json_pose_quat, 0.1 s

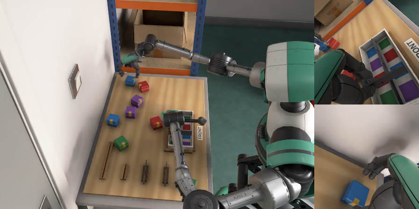R 744 -346 75, -1 0 -100, 100 -3 -1, 60, tips 15 10 124, 24 84 125, 6 84 125, -10 40 66, -22 39 59. L 457 -36 77, 2 -6 -100, -21 98 -6, 0, tips 15 -38 124, 23 -51 125, 7 -52 125, -10 -42 56, -22 -42 51. Base. Camera 345 778 1016, 16 -70 -70, -97 -23 1
{"right": {"position": [0.744, -0.346, 0.075], "rotation": [0.002, -0.718, -0.696, 0.003], "gripper": 0.060, "thumb": [0.015, 0.010, 0.124], "index": [0.024, 0.084, 0.125], "middle": [0.006, 0.084, 0.125], "ring": [-0.010, 0.040, 0.066], "little": [-0.022, 0.039, 0.059]}, "left": {"position": [0.457, -0.036, 0.077], "rotation": [0.008, -0.104, 0.994, -0.030], "gripper": 0.000, "thumb": [0.015, -0.038, 0.124], "index": [0.023, -0.051, 0.125], "middle": [0.007, -0.052, 0.125], "ring": [-0.010, -0.042, 0.056], "little": [-0.022, -0.042, 0.051]}, "base": [0.000, 0.000, 0.000]}

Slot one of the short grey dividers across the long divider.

{"right": {"position": [0.744, -0.345, 0.075], "gripper": 0.059}, "left": {"position": [0.452, -0.044, 0.070], "rotation": [0.004, -0.079, 0.996, -0.037], "thumb": [0.016, -0.047, 0.121], "index": [0.022, -0.045, 0.123], "middle": [0.006, -0.048, 0.123], "ring": [-0.010, -0.042, 0.057]}}
